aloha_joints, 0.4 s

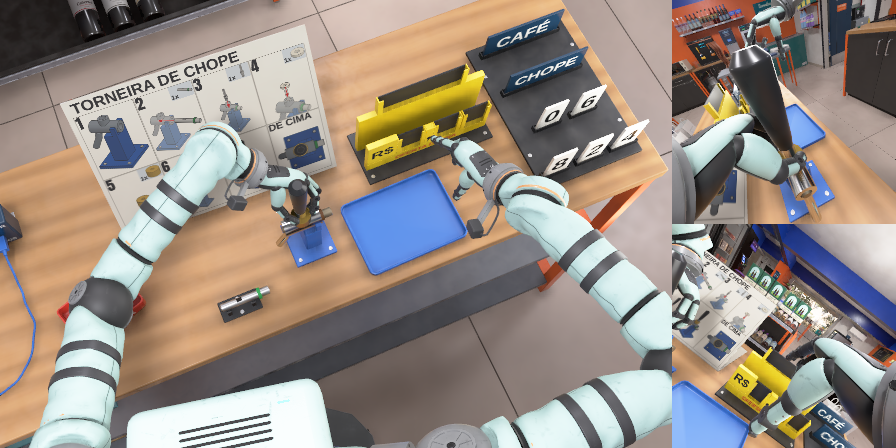R joints 52 89 -53 109 94 -26 25, 527 -293 1081, 26 32 -91, 88 32 36, 61, tips 13 -10 103, 13 89 104, 6 37 63. L joints 63 16 -35 65 113 -95 14, 491 -49 997, -44 -16 -88, -37 93 1, 20, tips 27 -29 100, 17 -62 105, 3 -61 104. Torso joints 303. Base. Camera 18 -85 2197, 35 -2 -94, -5 -100 0
[1.103, 0.280, -0.617, 1.138, 1.972, -1.663, 0.241, 0.25, 0.027, -0.029, 0.100, 0.017, -0.062, 0.105, 0.003, -0.061, 0.104, 0.913, 1.552, -0.931, 1.904, 1.634, -0.451, 0.437, 0.75, 0.013, -0.010, 0.103, 0.013, 0.089, 0.104, 0.006, 0.037, 0.063, 0.303, 0.000, 0.000, 0.000]

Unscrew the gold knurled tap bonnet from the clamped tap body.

[0.831, 0.355, -0.672, 1.742, 1.093, -1.467, 1.348, 0.05, 0.015, -0.036, 0.100, 0.017, -0.050, 0.102, 0.003, -0.055, 0.104, 0.915, 1.544, -0.933, 1.893, 1.641, -0.455, 0.429, 0.75, 0.013, -0.010, 0.103, 0.014, 0.089, 0.104, 0.006, 0.037, 0.062, 0.303, 0.000, 0.000, 0.000]
